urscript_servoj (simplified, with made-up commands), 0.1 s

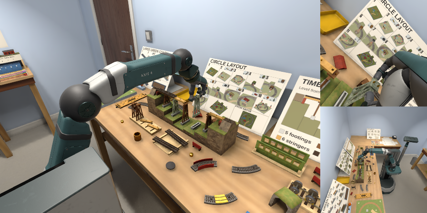R joints 93 19 71 52 -2, 45 -616 180, -2 0 -100, -2 -100 0, 17, tips 17 24 107, 17 68 108, 6 45 62. Torso joints 425. Base. Camera -384 -57 562, 67 -54 -51, -65 -76 -7
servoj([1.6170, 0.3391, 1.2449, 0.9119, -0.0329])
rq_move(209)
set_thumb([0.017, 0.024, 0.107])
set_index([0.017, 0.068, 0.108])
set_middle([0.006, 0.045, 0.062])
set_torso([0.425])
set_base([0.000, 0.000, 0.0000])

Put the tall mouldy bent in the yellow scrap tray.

servoj([1.6172, 0.3386, 1.2509, 0.9064, -0.0331])
rq_move(250)
set_thumb([0.017, 0.028, 0.105])
set_index([0.018, 0.061, 0.106])
set_torso([0.449])
set_base([0.000, 0.000, 0.0003])
